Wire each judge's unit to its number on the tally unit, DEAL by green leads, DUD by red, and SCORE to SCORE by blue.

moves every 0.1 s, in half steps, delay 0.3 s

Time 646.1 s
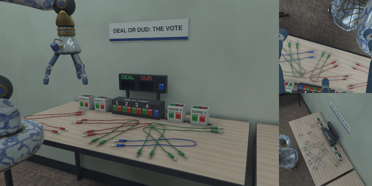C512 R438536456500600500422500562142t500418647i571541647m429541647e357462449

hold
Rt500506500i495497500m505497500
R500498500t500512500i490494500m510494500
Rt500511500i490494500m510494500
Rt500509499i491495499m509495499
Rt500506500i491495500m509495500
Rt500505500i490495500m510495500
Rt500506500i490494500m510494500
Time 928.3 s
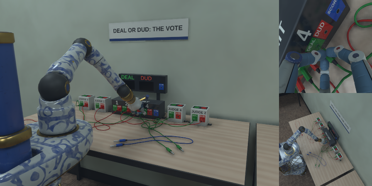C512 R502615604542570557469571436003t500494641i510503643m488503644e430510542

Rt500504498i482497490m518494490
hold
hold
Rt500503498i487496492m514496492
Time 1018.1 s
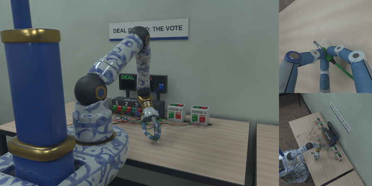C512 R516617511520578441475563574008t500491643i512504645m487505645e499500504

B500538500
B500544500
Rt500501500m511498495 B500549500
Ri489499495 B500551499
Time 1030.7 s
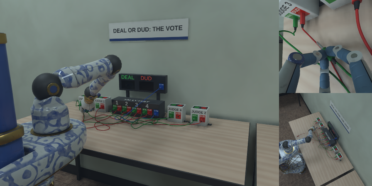C512 R409616630480565573517576437002t500495643i511502645m489504645e465531532

R502524503
R501518502499502498500
R499510503
R498508501
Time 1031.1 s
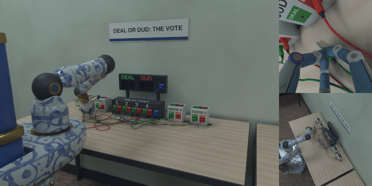C512 R413621631506573568493568427002t500495643i511502645m489504645e457532538

hold
R499506503
hold
Ri488497495m511497495
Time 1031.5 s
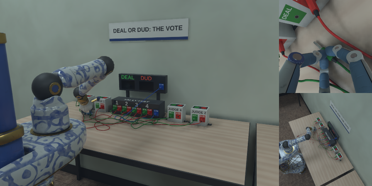C512 R413622631506573568493568427002t500494643i511501645m489502645e457532539

R499504503t500499500i492499497m507499497
R499500503t500495502i498503500m502503500
Rt500486503i507508501m493508501
R499500503t500486503i509509502m492509502
Ri509510502m491509502
Ri505507501
Rt500499500i501504500m495505501
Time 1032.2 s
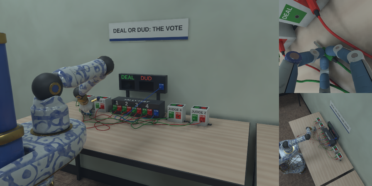C512 R413622631506573568493568427018t500483646i515506646m485508646e456532539

R500500500498498501500m496504501
R503500501493488500500
R504500499486480500500m497504502
R504500499488486501500
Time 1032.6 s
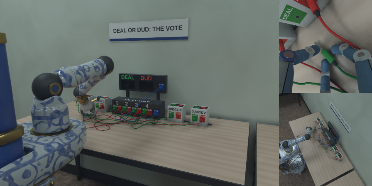C512 R413622631506573568493568427026t500479647i519510646m482510646e456532539

Ri501503501
Ri501502501
hold
Rm500505501
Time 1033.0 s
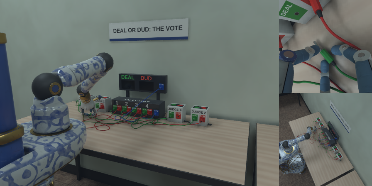C512 R413622631500578563500563422027t500479647i518511646m480510647e456528538

R493500497500508500500i501501501
R488502496502516499500
R489508498502514499500m500504501
R494514499500506500500
R497514499i499502501
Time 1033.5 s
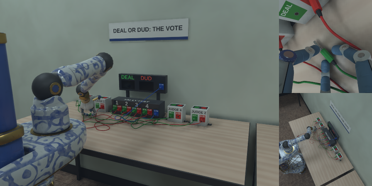C512 R412622631503578563496563423027t500479647i519511647m482511646e455528539

Rt500501500i498502500m499502501
R499512503t500505498i494500498m503499499
Rt500508497i489498496m507497497
R499508503t500509496i488497495m510497496
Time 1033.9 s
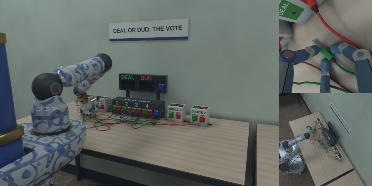C512 R412623630505577563494563423024t500479647i519507646m484508645e454529540

Rt500507497m508498497
Ri492499497
Rm507499498
R500504500
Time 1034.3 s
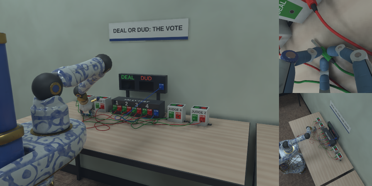C512 R411624630505578563494563423012t500485645i513504643m488504643e454530540

R500506500
hold
R499500503
R499490503
R500476500
R500458500t500504499i491498497m508498497
R500462500
R500480500
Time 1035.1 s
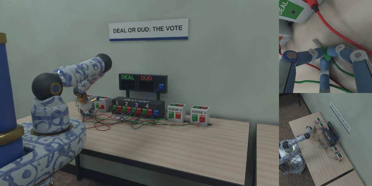C512 R411621630505578563494563423010t500489643i513505644m488505644e454528540

hold
hold
hold
R501498509503514501500t500502499i490497495m509497495
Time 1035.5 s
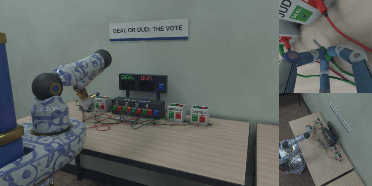C512 R411616630505578563494563423009t500490643i513505644m488505644e454524539

R501496519504528499500m510497495
R500496522506532498500
R499496520508534497500
R502494521508534497500
R502496521506530498500
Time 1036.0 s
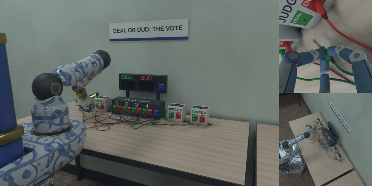C512 R412616633513576563484565425008t500490643i513504644m488505644e450526542

R501498512504520499500e479516512
R501498504e493508505
Re500502500
hold
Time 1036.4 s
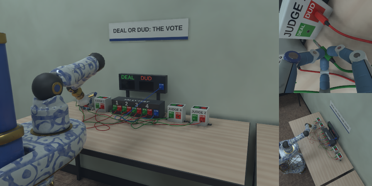C512 R413615637529573562469568434008t500490643i513504644m488505644e443530546

hold
hold
hold
R504498509497502492500
